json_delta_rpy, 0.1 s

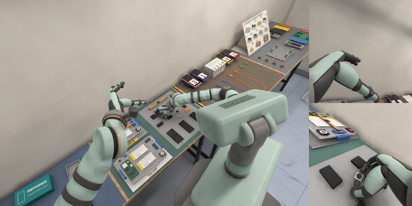R 552 -254 0, -5 41 -91, 99 13 0, 15, tips 14 20 90, 14 58 91, 5 37 62. L 392 45 563, 7 -93 -37, -97 2 -24, 81, tips 13 10 103, 18 -89 104, 3 -89 105. Base. Camera 58 286 942, 48 -49 -73, -76 -64 -7

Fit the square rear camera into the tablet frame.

{"right": {"grip": 0.09}}
